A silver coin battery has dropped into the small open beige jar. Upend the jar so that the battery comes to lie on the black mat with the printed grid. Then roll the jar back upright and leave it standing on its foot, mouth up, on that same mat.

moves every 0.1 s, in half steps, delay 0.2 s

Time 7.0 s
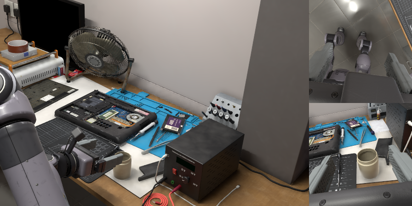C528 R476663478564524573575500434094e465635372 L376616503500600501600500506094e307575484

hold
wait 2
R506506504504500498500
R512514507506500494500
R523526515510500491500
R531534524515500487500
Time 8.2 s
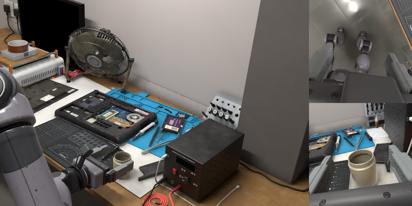C528 R485673486566505575575500434094e464643381 L376616503500600501600500506094e307575484

R513512515
R508508506
hold
R500500500
R500500500500500500460
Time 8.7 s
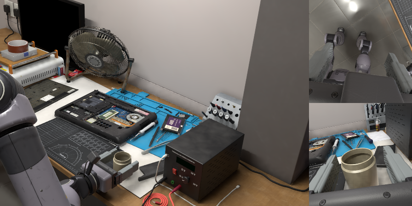C528 R489677490566500575575500434077e464646384 L376616503500600501600500506094e307575484

R500500500500500500460
R500500500500500500460
R500500500500500500490
R500500500500500500490
R498492500500500500490
R498480500
R500462500
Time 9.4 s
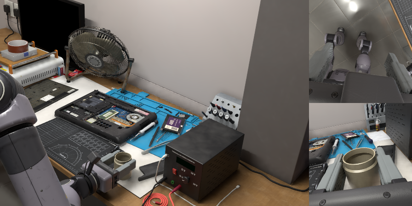C528 R489676490566500575575500434053e464646384 L376616503500600501600500506094e307575484

R500452500
R498458500
R498470500
R500486500
R500494500500500498500
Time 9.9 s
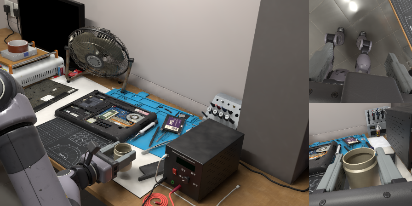C528 R488667490566500575575500434053e465643382 L376616503500600501600500506094e307575484

R500498500
hold
R498500502
R487500511
R473500523498500500500
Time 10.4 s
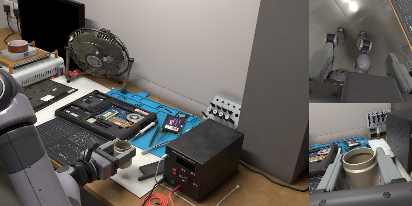C528 R488666490566500575575500434053e465643382 L376616503500600501600500506094e307575484

R452502544496500500500e482536539
R431502563490500494500e471548559
R418502572475500477500
R414504574458498458500
R421508568441496439500
